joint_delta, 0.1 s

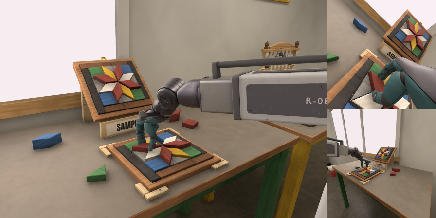R joints -30 79 64 -16 -44 26, 620 302 897, 1 -1 -100, 98 21 1, 38, tips 16 18 122, 23 71 123, 6 71 123, -8 29 64, -17 31 56. Torso joints 703. Base. Camera -59 554 1281, 86 -39 -34, -40 -92 5

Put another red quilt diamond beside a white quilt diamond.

R502507499503495495520t499490500i500511500m500511500r499500507l500501508 B500500500
